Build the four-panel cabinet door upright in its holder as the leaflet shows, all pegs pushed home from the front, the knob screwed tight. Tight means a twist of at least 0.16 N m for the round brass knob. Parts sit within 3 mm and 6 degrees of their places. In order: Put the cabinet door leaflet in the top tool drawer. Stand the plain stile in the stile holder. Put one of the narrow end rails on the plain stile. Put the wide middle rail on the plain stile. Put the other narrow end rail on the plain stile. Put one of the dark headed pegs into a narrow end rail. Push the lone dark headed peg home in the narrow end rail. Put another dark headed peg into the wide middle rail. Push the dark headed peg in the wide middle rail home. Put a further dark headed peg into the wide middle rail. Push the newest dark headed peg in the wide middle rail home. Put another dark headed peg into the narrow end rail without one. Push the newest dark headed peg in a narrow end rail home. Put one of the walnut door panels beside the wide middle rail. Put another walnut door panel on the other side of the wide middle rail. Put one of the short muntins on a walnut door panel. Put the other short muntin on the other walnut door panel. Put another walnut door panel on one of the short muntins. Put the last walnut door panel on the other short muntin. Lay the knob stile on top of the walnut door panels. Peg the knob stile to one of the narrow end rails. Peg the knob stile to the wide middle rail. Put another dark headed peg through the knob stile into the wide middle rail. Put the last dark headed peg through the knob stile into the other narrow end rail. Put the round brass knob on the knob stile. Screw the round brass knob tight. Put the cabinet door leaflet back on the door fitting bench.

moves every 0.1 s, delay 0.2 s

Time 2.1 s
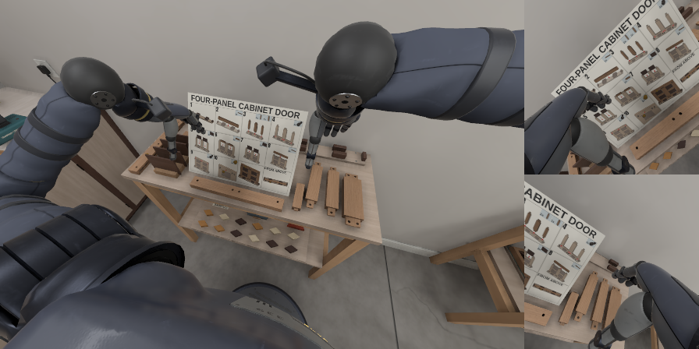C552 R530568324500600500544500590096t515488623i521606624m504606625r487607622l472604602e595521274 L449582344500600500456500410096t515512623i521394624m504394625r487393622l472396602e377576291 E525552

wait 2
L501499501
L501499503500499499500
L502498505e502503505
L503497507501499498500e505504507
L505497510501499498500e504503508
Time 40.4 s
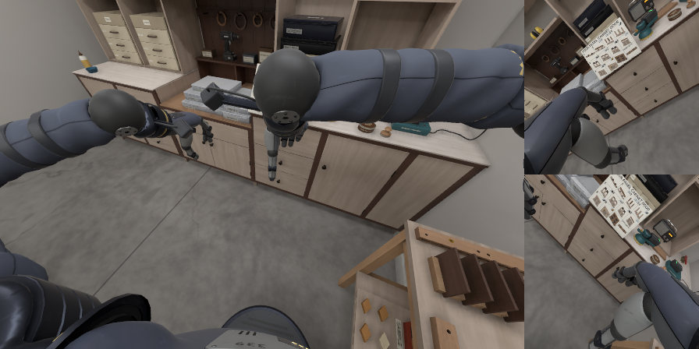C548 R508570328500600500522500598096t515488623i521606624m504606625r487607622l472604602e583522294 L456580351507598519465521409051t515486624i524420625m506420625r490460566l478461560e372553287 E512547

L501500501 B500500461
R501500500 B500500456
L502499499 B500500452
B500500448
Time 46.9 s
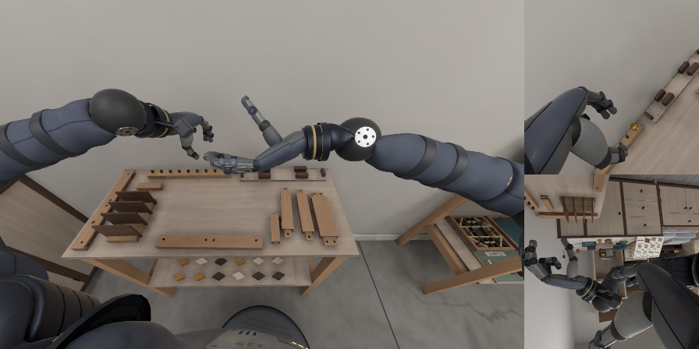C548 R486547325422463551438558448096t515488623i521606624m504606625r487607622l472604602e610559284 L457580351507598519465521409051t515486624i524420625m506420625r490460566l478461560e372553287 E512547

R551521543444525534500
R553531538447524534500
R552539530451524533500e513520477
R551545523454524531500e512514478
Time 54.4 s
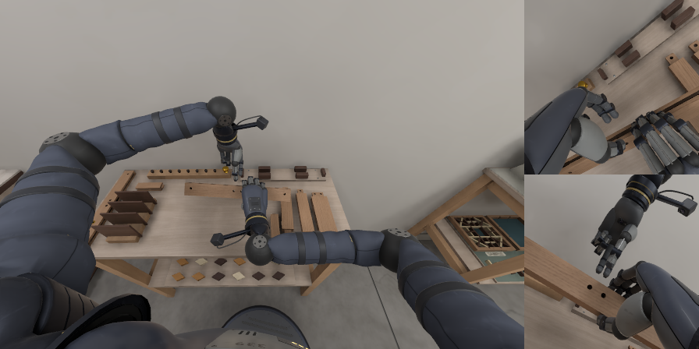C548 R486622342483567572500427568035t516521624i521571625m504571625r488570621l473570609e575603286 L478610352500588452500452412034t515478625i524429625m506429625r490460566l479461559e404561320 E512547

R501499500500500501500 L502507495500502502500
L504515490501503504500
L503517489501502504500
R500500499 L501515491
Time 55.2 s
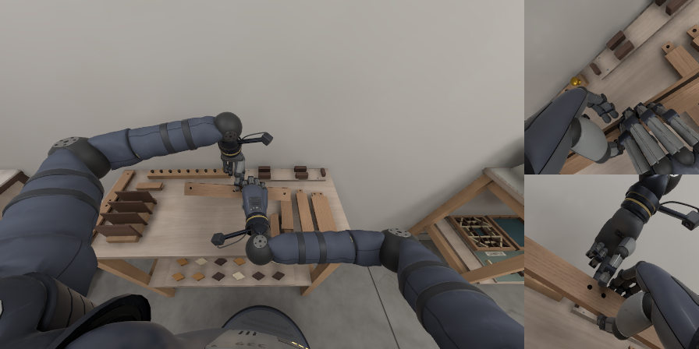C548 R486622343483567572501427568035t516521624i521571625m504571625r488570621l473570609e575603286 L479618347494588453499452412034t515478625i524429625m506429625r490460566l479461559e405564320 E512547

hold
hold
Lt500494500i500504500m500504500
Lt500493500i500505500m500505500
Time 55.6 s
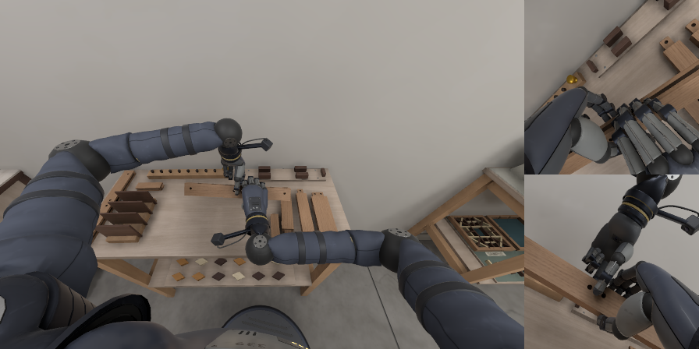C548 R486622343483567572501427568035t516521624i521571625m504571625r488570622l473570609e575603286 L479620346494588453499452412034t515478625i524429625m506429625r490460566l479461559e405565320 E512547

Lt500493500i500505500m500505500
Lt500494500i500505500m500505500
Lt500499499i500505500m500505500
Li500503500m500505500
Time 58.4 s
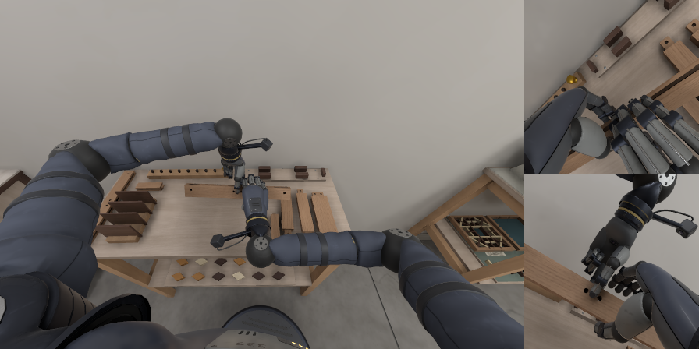C548 R487619340483567572501427568057t515511625i521583626m504583625r488584622l473586609e576603286 L479620346494588453499453412018t515468624i523436625m506436625r490458556l478458551e405565319 E512547

R558494487507484500500e580469472 L523504519515500499500e515501508
R566497490508481500500e586461457 L530506525519500499500
R568497490508479500500e580457443 L535508530523500499500
R566498489508479500500e565460436 L537509533526500498500
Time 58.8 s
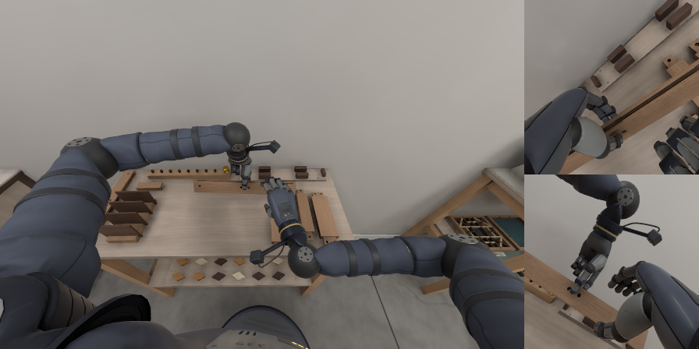C548 R509614332467560573486420559057t515511625i521583626m504583625r488584622l472586609e608591273 L488623355495596472498472404018t515469624i523436625m506436625r490458556l478458551e411565323 E512547

R559499490507481499500e546466441 L535508532525500498500
R552501493505483499500e530468456 L532508529523500498500
R543501495504486499500e518471473 L529507527521500498500
R530501497503490499500e511479484 L525507523518500499500
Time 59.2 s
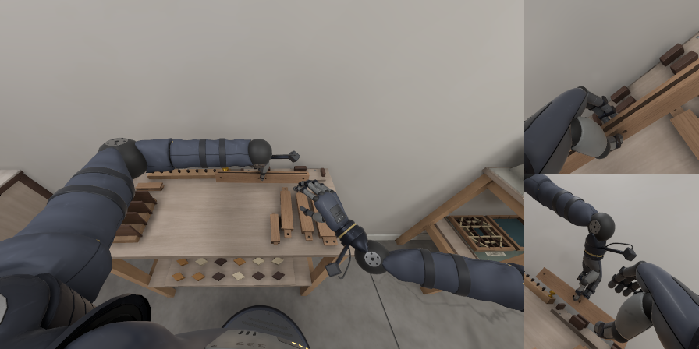C548 R534613328447552567471415543057t515511625i521583626m504583625r488584622l472586609e629575250 L504627370498600507498507400018t515469625i523436625m506436625r490458556l478458551e424570327 E512547

R521501498502493500500e505486493 L522507521516499499500
R517501498501495500500e502477506 L522506520516500498500
R512500498501497500500e500476512 L524507521517500499500
Re500488506 L525507523518500499500
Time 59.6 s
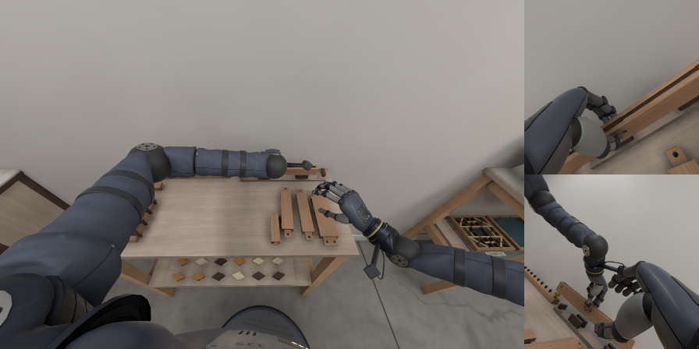C548 R544613326440550563466413537057t515511625i521583626m504583625r488584622l472586609e632569245 L513629379499596529498529404018t515469625i523436625m506436625r490458556l478458551e433573327 E512547

L520510518515500499500
L512511511510500499500t500489497i500505499m500506497r499499500
L505508505505500499500
hold
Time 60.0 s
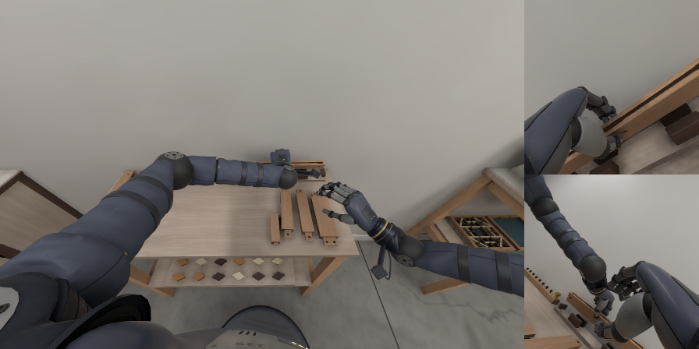C548 R546614326439550562465413536057t515511625i521583626m504583625r488584622l472586609e632563248 L523634388501587549499549413018t515469625i523436625m506436625r490458556l478458551e445579326 E512547

hold
hold
hold
hold
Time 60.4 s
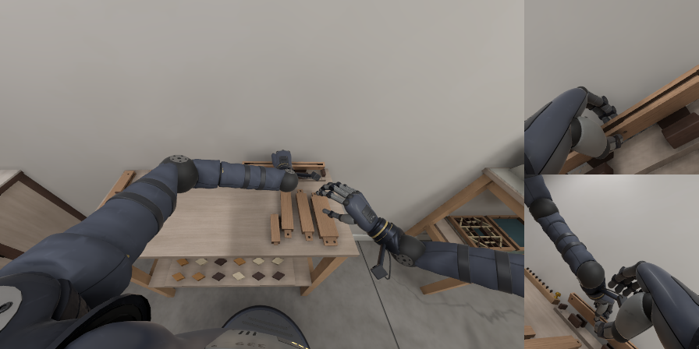C548 R546613326439550562465413536057t515511625i521583626m504583625r488584622l472586609e632563248 L524635389501586552499552414018t514469625i524436625m506436625r489457556l478458551e447581326 E512547

L500499499
R500499499
hold
L501499500
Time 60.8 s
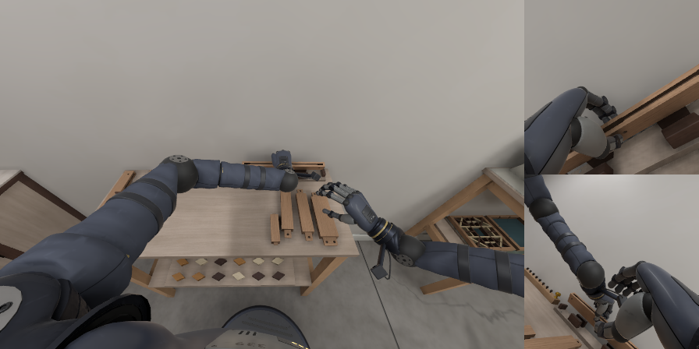C548 R546613326439550562465413536057t515511625i521583626m504583625r488584622l472586609e632563248 L524635389501586552499552414018t514469625i524436625m506436625r489457556l478458551e447581326 E512547

hold
hold
L500498499498500500500
L500498500496500500500
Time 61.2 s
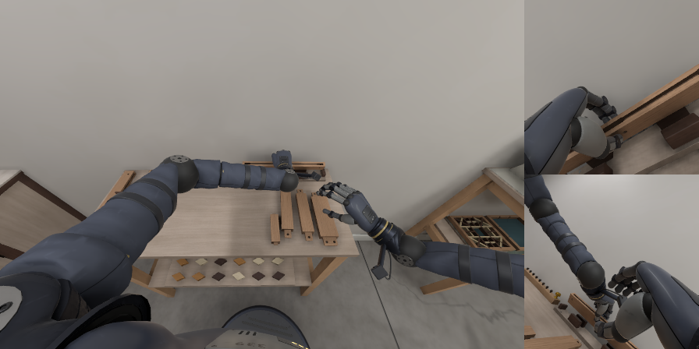C548 R546613326439550562465413536057t515511625i521583626m504583625r488584622l472586609e632563248 L524635389501586552499552414018t514469625i524436625m506436625r489457556l478458551e448581326 E512547

L499498500495500499500
L499498500495500499500
L500499500495500500500
L500499501495500500500
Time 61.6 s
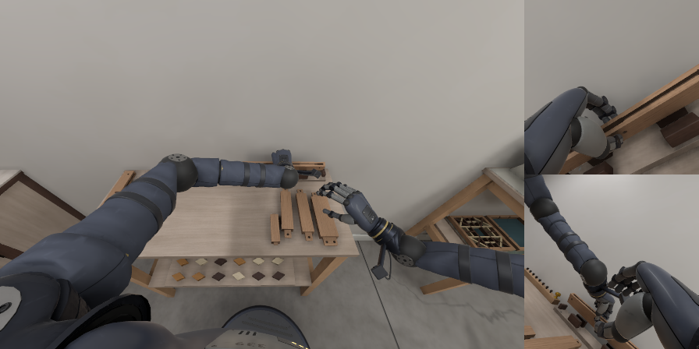C548 R546613326439550562465413536057t515511625i521583626m504583625r488584622l472586609e632563248 L524635389502589546499546411018t514469625i524436625m506436625r489457556l478458551e447581326 E512547

L500501501495499499500
L499504500
L500505499498500500500
L500504499
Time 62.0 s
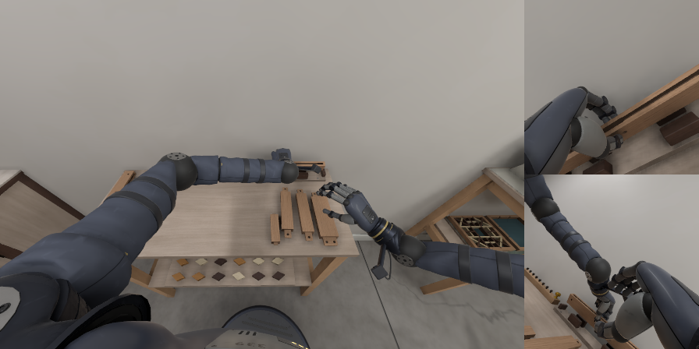C548 R546613326439550562465413536057t515511625i521583626m504583625r488584622l472586609e632563248 L524635389502592540500540408018t514469625i524436625m506436625r489457556l478458551e447580326 E512547

L500502500
L500502499
L500501498
L500500497
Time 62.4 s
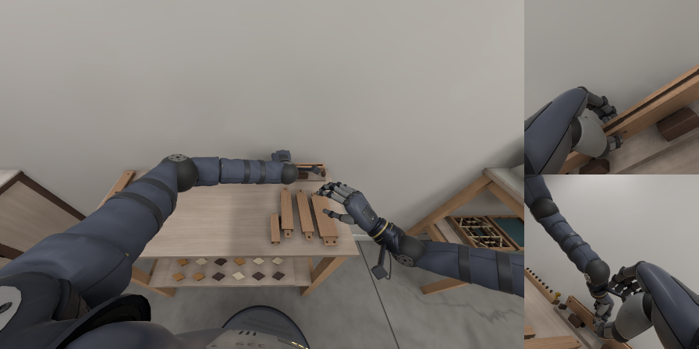C548 R546613326439550562465413536057t515511625i521583626m504583625r488584622l472586609e632563248 L524638389502592539500539408018t514469625i524436625m506436625r489457556l478458551e447581326 E512547

L499499498499500500500m500505499
L499499499496500500500
L500499502492500500500e501492503
L500499504488500500500
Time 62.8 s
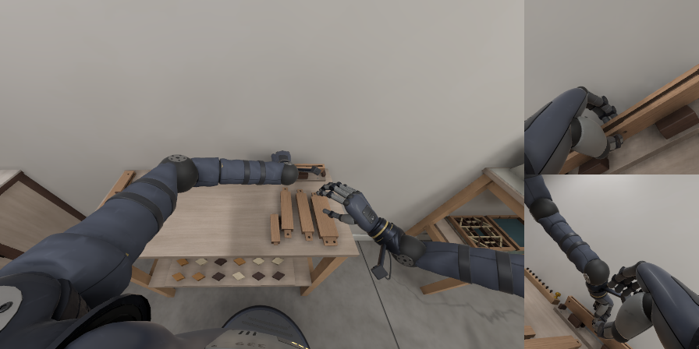C548 R546613326439550562465413536057t515511625i521583626m504583625r488584622l472586609e632563248 L524638388502593537500537407018t514469625i524436625m506436625r489457556l478458551e447581326 E512547

L500499505487500500500
L500500506487500500500
L501501505489500501500
L501501504492500501500
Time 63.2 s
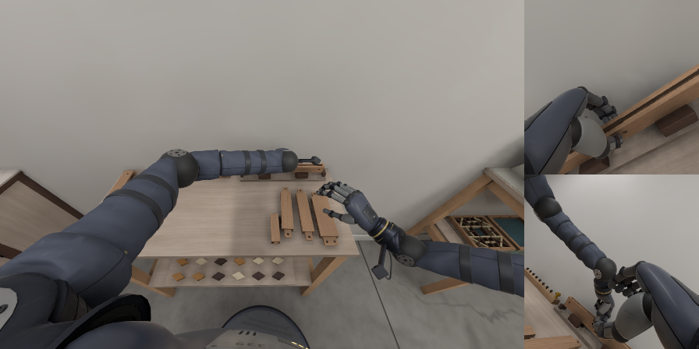C548 R546613326439550562465413536057t515511625i521583626m504583625r488584622l472586609e632563247 L524638390501598521500521402018t514469625i524436625m506436625r489457556l478458551e448578327 E512547

L501500502495500501500
L502499501
L502499500
hold
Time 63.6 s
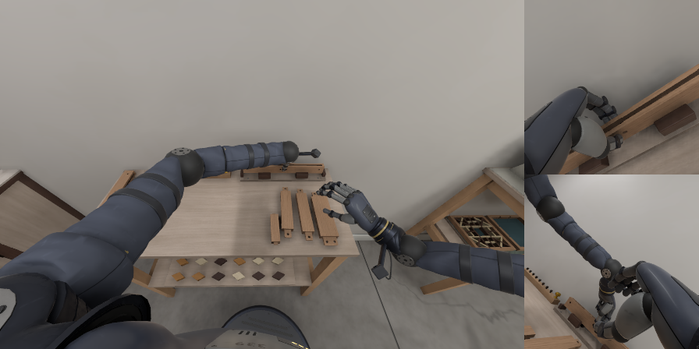C548 R546613326439550562465413536057t515511625i521583626m504583625r488584622l472586609e632563247 L524639391500600510500510400018t514469625i524436625m506436625r489457556l478458551e452577327 E512547

L501501499500500499500
L501502500
L500503500501501499500
L500503499501501499500t502489497
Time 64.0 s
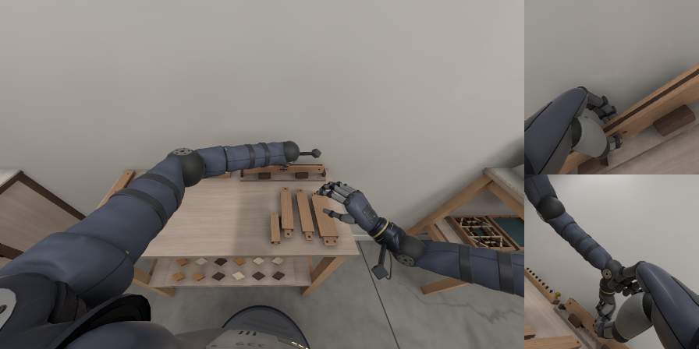C548 R547613326439550562465413536057t515511625i521583626m504583625r488584622l472586609e633563247 L525639391500600510500510400018t514469625i524436625m506436625r489457556l478458551e453577327 E512547

L500502499500500499500
L500500500
hold
hold
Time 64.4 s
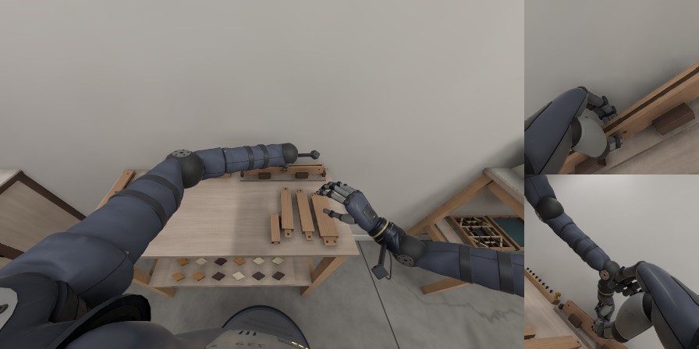C548 R547613326439550562465413536057t515511625i521583626m504583625r488584622l472586609e633563247 L525640391502599510500510401018t514469625i524436625m506436626r489457556l478458551e452578327 E512547

L501502500
L501505500499500501500
L501507500499500502500
L501507500
L501506499499500501500
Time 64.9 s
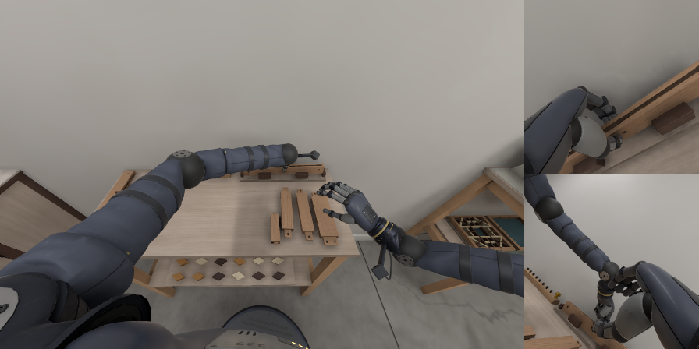C548 R547613326439550562465413535057t515511625i521583626m504583625r488584622l472586609e633563248 L524642391501600510500510400018t514469625i524436625m506436626r489457556l478458551e453578327 E512547

hold
L500500499500500500500t503489497m499506497
L499500500
Lt502491498i499504499m500504498
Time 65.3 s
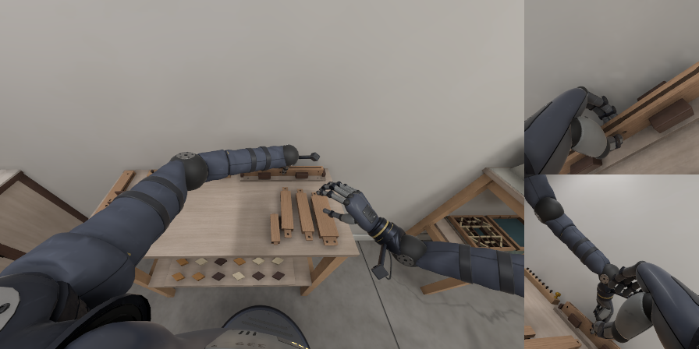C548 R546613326439550562465413536057t515511625i521583626m504583625r488584622l472586609e633563247 L524643391500600509500509400018t514469625i524436625m506436626r489457556l478458551e454579326 E512547

Lt500497500i500501500m500501500
Lt500501500i500499500m500499500
Lt500502500i500498500m500498500
Lt500503500i500497500m500497500
Lt500504500i500496500m500496500
Lt500506499i500496500m500495500r500502503l500502504
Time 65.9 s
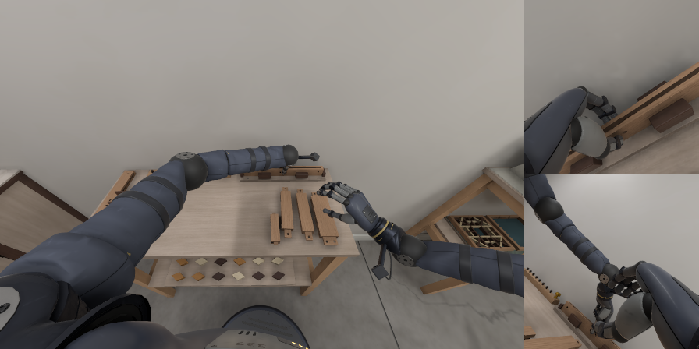C548 R546613326439550562465413535057t515511625i521583626m504583625r488584622l472586609e633563248 L524643391500600509500509400021t514471625i524435625m506435625r489457556l478458551e454579326 E512547

Lm500497500r501503504l500501503
Lt501503500m500497500r500502506l501502505
Lt501501500l501500503
Lr500500503l500500503
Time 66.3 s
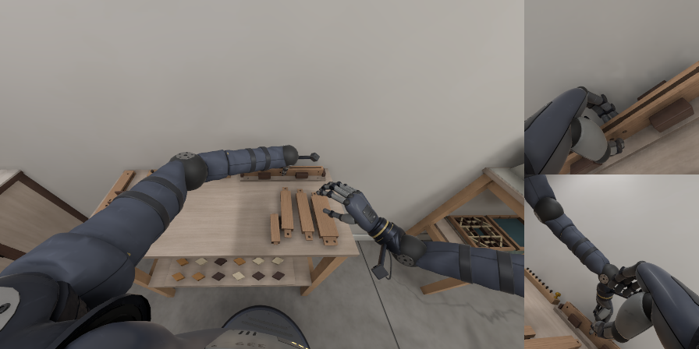C548 R546613326439550562465413535057t515511625i521583626m504583625r488584622l472586609e633563248 L524644391500600509500509400031t514476624i524430625m506431625r490459559l478460554e454579326 E512547

Lm500497500r500500502l500500502
L500497500r500500502
L500488500r500500502l500500501e498491503
R500500500 L501477497m501497501r500500502l501500501e495486504
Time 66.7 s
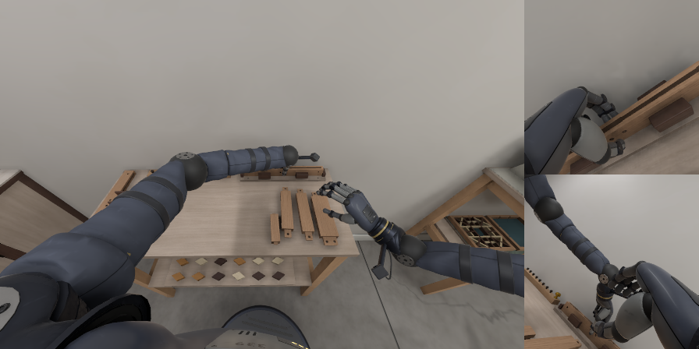C548 R546613326439550562465413535057t515511625i521583626m504583625r488584622l472586609e633563248 L524644391500600509500509400032t515477624i524430625m506431625r490460564l478460558e453579326 E512547

L500472485e489486505
L500473471500501500500m501500500e482488504
L500480467499506500500m500502500l500501501e480491503
L500487470498512500500
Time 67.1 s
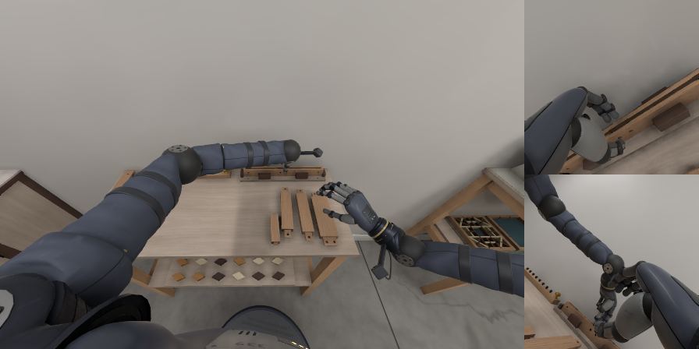C548 R547613326439550562465413535057t515511625i521583626m504583625r488584622l472586609e632563248 L524634386500600509500509400033t515477624i524430625m507427626r490460566l479460559e451575328 E512547

L499497476498518501500m499501500
L499503481498522501500
L499507482497526500500
L500507481497528500500e476497498
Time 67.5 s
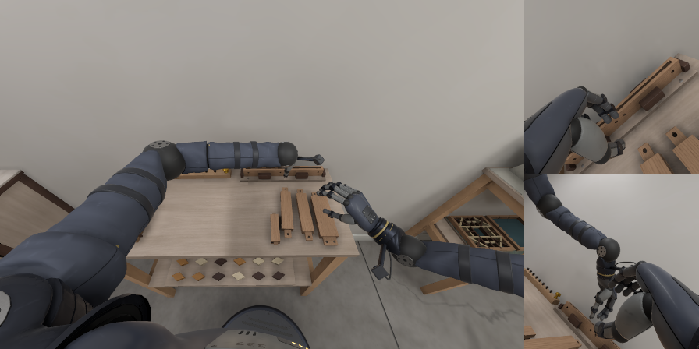C548 R547613326439550562465413535057t515511625i521583626m504583625r488584622l472586609e632563248 L524631373501600507475507404032t515477624i524430625m506429626r490460566l479461560e439572328 E512547

L499507481498528500500e479495498
L499506481498529500500e482495498
L500507480497529500500e485495498
L500507480497529500500e489494499
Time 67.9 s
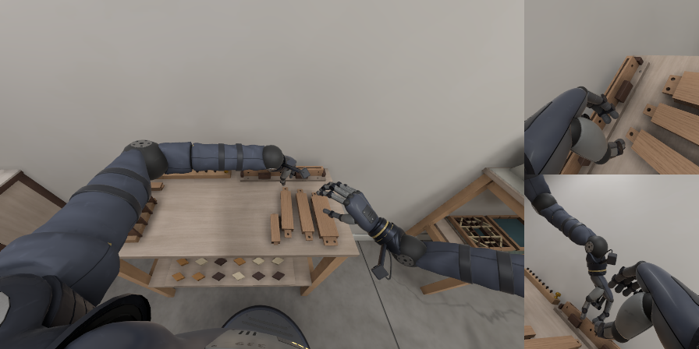C548 R547613326439550562465413535057t515511625i521583626m504583625r488584622l472586609e633563248 L524633366502600504441504419032t515477624i524430625m506429626r490460566l479461560e431571328 E512547

L500507481497529500500e491494499
L500507481497528500500e496495500
L500506481497528500500
L500507481497528500500
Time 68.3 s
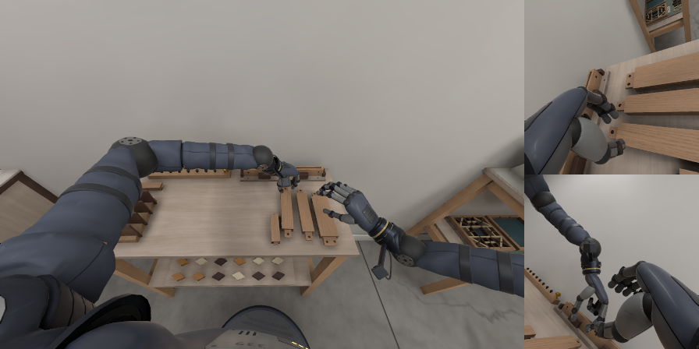C548 R547613326439550562465413536057t515511625i521583626m504583625r488584622l472586609e633563248 L524637356502600498410501457032t515477624i524430625m506429626r490460566l478461560e426568327 E512547

L500506483498526500500
L500505485498522500500
L500504489498517500500
L500503492499513500500
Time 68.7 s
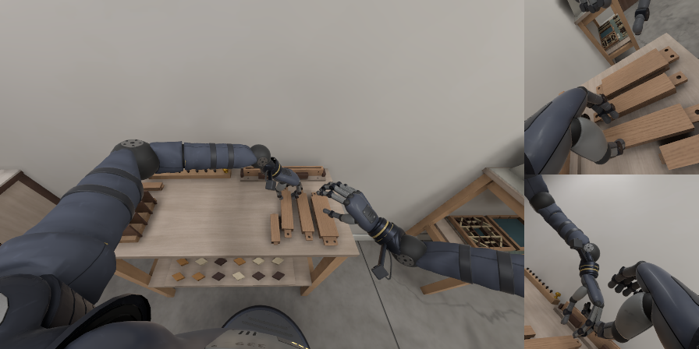C548 R547613326439550562465413536057t515511625i521583626m504583625r488584622l472586609e633563247 L524639348500600494400500494032t515477624i524430625m506429626r490460566l478461560e427572327 E512547

L500501495
L500501498500502500500
hold
hold
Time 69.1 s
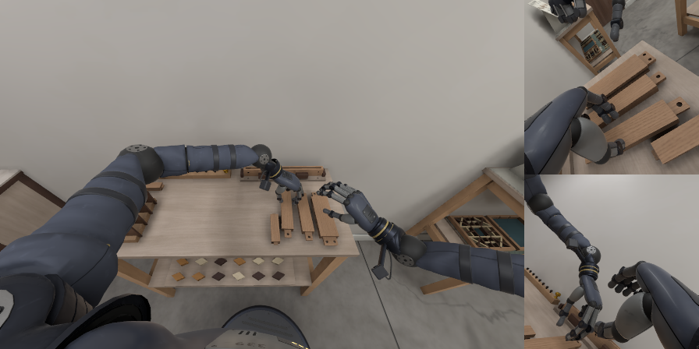C548 R547613326439550562465413536057t515511625i521583626m504583625r488584622l472586609e633563247 L524640346500600493400500505032t515477624i524430625m506429626r490460566l478461560e428574327 E512547

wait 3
L499500500
hold
hold
L500500500
hold
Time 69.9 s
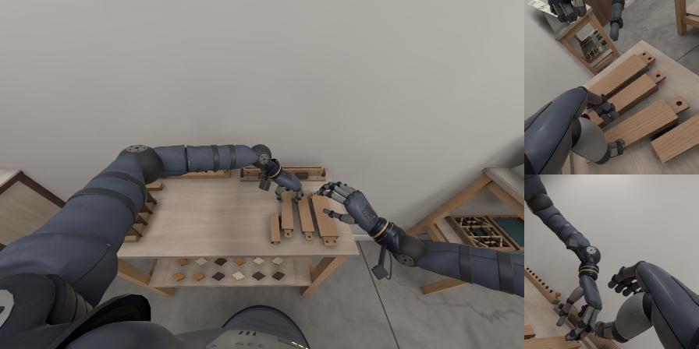C548 R547613326439550562465413536057t515511625i521583626m504583625r488584622l472586609e633563248 L524640346500600493400500506032t515477624i524430625m506429626r490460566l479461560e428574326 E512547

L500502500t500508500i500491500m500491500
L500505500t500510500i500490500m500490500
L500508500
L500509500
L500509500
L499510500
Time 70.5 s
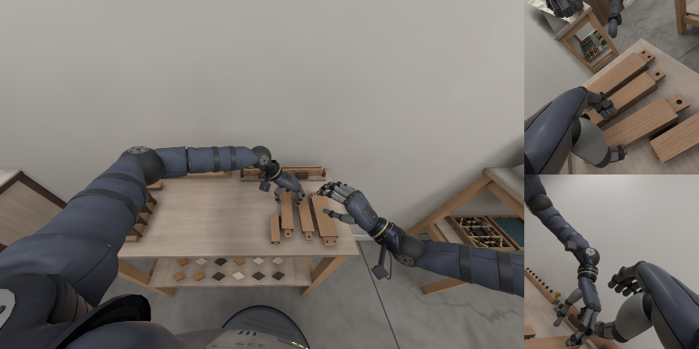C548 R547613326439550562465413535057t515511625i521583626m504583625r488584622l472586609e633563248 L524642346500600493400500506050t515486624i524421625m506420626r490460566l478461560e428575326 E512547

L499510500
L500511500
L499510500
L498507500
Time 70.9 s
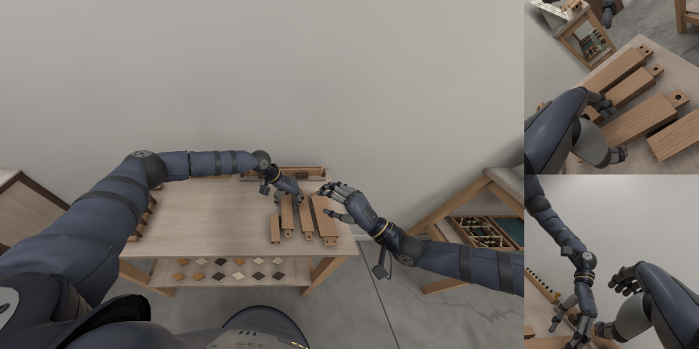C548 R547613326439550562465413536057t515511625i521583626m504583625r488584622l472586609e633563248 L524647346500600493400500506052t515487624i524420625m506419626r490460566l478461560e429578326 E512547

L497504500
L496504500e498498500
L495504500
L495504500
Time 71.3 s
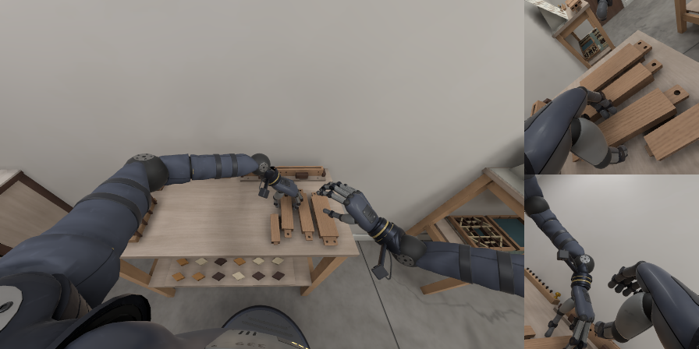C548 R547613326439550562465413535057t515511625i521583626m504583625r488584622l472586609e633563248 L523649346500600493400501506052t515487624i524420625m506419625r490460566l478461560e429579325 E512547

L496502500m500501500
L496499500
L499499499
L504499499
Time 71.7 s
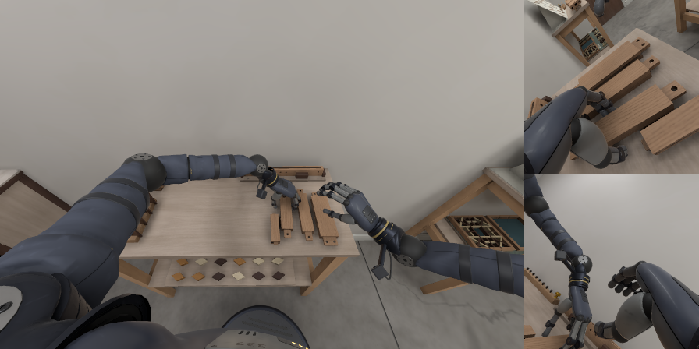C548 R547613326439550562465413536057t515511625i521583626m504583625r488584622l472586609e632563247 L521651346500600493400500506052t515487624i524419625m506419625r490460566l478461560e428579325 E512547

L506500500
hold
Lm500499500
hold
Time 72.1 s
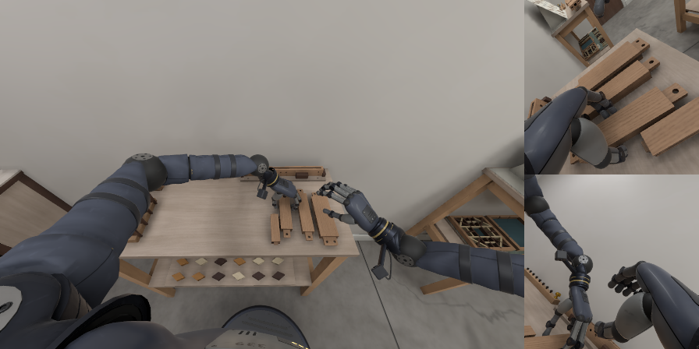C548 R547613326439550562465413535057t515511625i521583626m504583625r488584622l472586609e633563248 L522650346500600493400500506052t515487624i524420625m506420625r490460566l479461560e429579325 E512547

hold
L500500500t500495500i500505500m500505500
hold
Lt500495500i500505500m500505500
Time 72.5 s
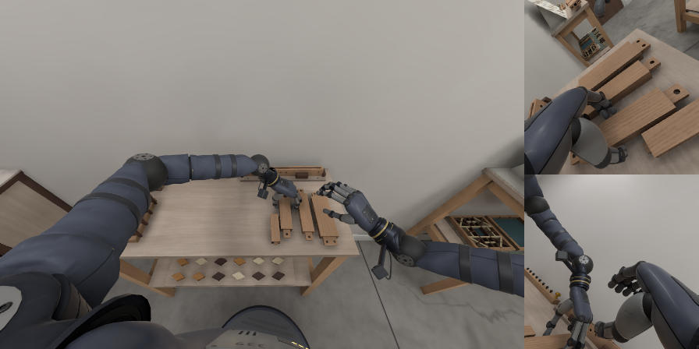C548 R547613326439550562465413535057t515511625i521583626m504583625r488584622l472586609e633563248 L523650346500600493400500506052t515487624i524420625m506420625r490460566l479461560e429579325 E512547

Lt500496500i500505500m500505500
Lt500496500i500505500m500505500
Lt500501500i500505500m500505500
Lt500497500i500502500m500501500
